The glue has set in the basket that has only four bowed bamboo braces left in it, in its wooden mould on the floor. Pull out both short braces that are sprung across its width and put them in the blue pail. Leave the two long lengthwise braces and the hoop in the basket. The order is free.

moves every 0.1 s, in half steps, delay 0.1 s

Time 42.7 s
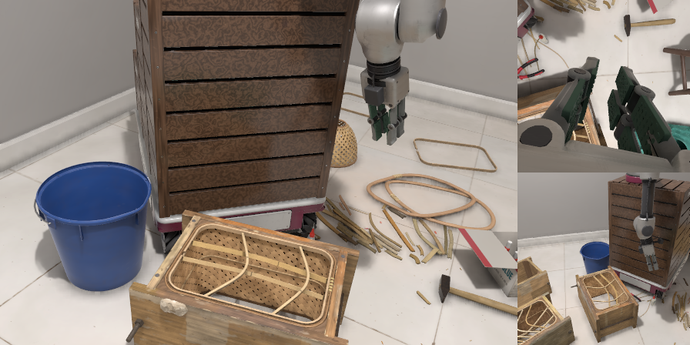C531 R581605473529595514570489429023

R423596484478474531500
R410612474472466535500
R403620461465460537500
R408622454459454535500
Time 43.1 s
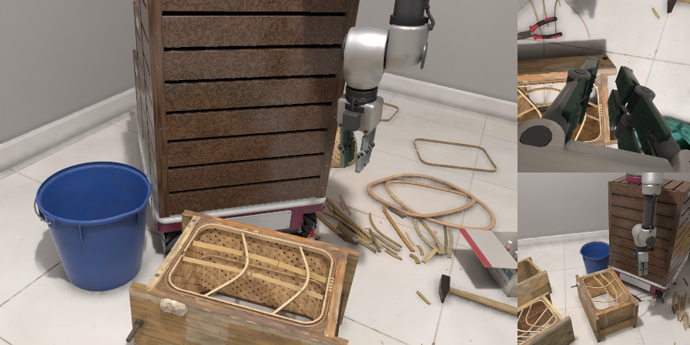C531 R564624469509600502584494446023

R416616448456450532500
R430606449454448525500
R454592454457448518500
R475580467461450511500
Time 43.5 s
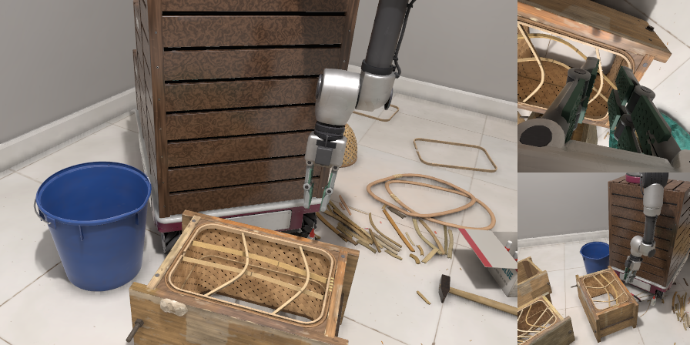C531 R546648459495595470599500484023

R490566478465456504500
R499554489471462499500
R503540497480472498500
R504526499488482498500
